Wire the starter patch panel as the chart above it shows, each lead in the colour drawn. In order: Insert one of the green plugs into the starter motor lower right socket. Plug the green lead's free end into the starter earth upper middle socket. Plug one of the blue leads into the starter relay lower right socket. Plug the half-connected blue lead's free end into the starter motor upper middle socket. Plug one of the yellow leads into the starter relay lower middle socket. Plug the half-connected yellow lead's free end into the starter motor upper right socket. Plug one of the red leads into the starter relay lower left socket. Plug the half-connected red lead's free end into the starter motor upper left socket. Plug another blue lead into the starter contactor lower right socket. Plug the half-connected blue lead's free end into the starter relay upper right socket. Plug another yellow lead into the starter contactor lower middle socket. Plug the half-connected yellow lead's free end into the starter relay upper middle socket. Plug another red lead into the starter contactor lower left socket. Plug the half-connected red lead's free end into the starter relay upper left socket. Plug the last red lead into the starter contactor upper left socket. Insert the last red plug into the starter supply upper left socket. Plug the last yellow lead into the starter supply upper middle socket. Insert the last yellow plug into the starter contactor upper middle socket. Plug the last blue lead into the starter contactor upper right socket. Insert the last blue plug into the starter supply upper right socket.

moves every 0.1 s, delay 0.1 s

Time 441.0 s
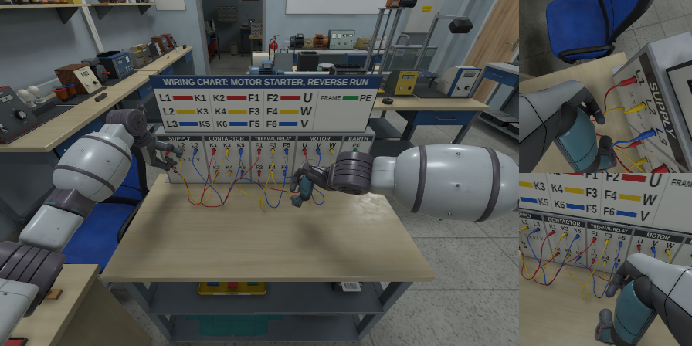C538 R524629378458591504509500600013t524535633i526582636m509554592e642557291 L413632427572564527568428488012t524465634i526419635m509445593e376605298 E500538

L486496478507531518500
L485495478509531516500
L485496477511531515500
L486497477513531514500
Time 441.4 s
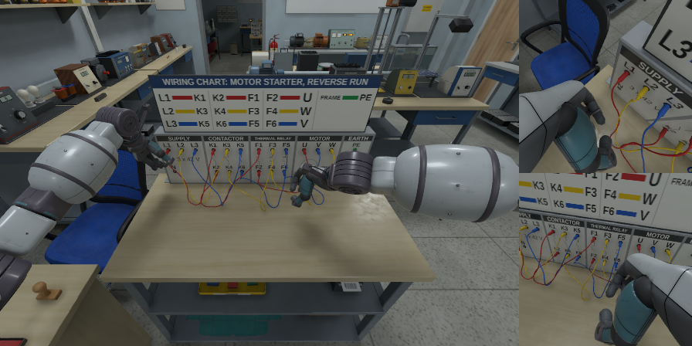C538 R524629378458591504509500600013t524535633i526582636m509554592e642557291 L406631417560580504570450449012t524465634i526419635m509445593e365602289 E500538

L487497478515531512500
L487497478516531510500
L487496477517531508500e469494460
L487496476517530505500e470493459
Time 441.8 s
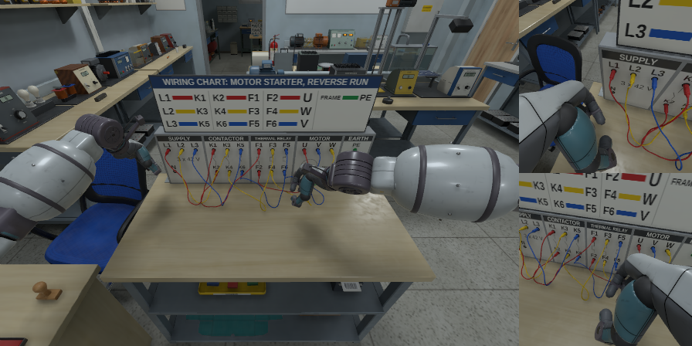C538 R524629378458590504509500600013t524535633i526582636m509554592e642557291 L400630407545589498545476414012t524465634i526419635m509445593e352601274 E500538

L485496474516527503500
L483498472514523501500
L484496474509514499500
L487497478504506498500
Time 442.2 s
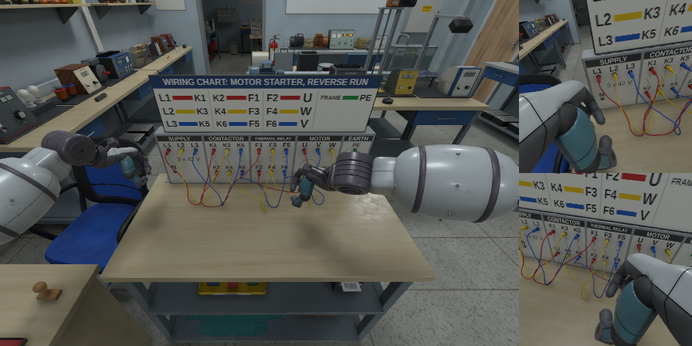C538 R524629378458591504509500600013t524535633i526582636m509554592e642557291 L394629396540592502510498401012t524465634i526419635m509445593e342597258 E500538

L493499487
hold
hold
hold
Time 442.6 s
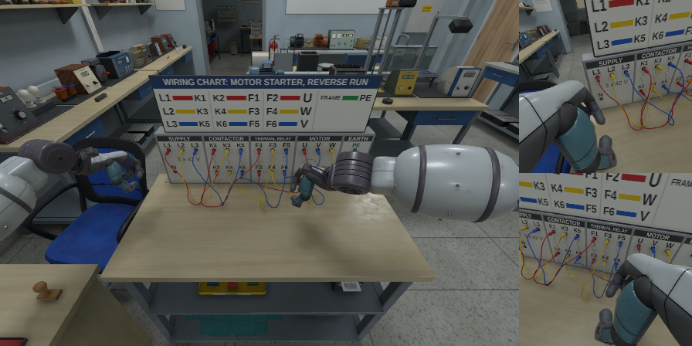C538 R524629378458591504509500600013t524535633i526582636m509554592e642557291 L391628391542591503508500400012t524465634i526419635m509445593e340596254 E500538

hold
hold
hold
hold
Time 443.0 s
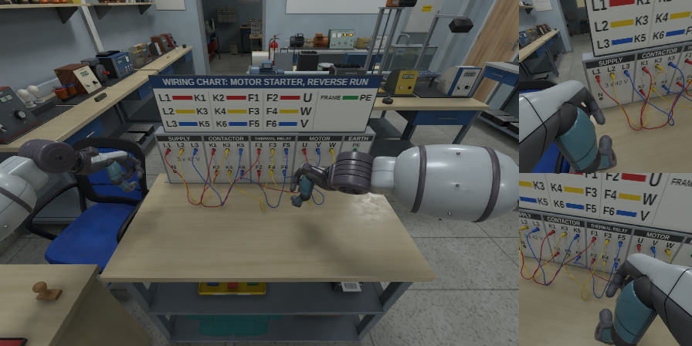C538 R524629378458591504509500600013t524535633i526582636m509554592e642557291 L391628391542591503508500400012t524465634i526419635m509445593e340596254 E500538

hold
hold
hold
hold
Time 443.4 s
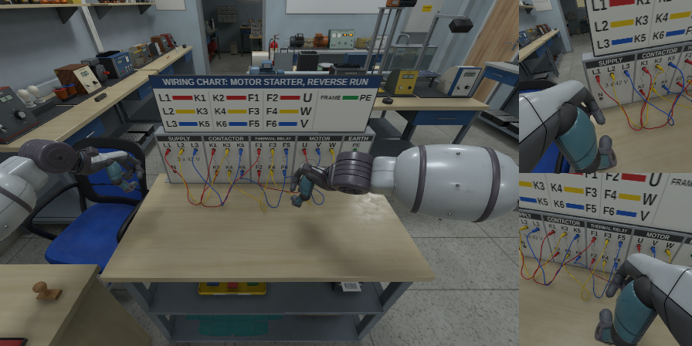C538 R524629378458591504509500600013t524535633i526582636m509554592e642557291 L391629391542591503508499400012t524465634i526419635m509445593e340596254 E500538

hold
hold
hold
hold
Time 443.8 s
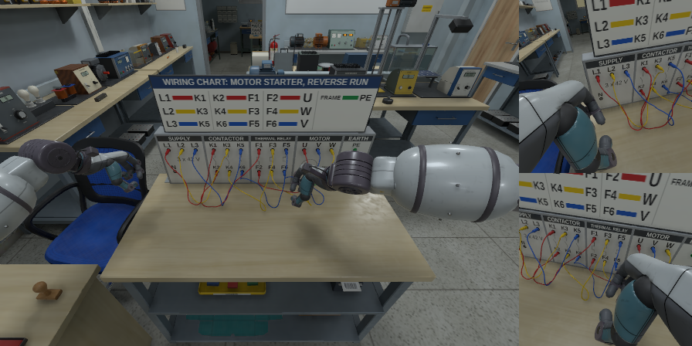C538 R524629378458591504509500600013t524535633i526582636m509554592e642557291 L391628391542591503508499400012t524465634i526419635m509445593e340596254 E500538

done
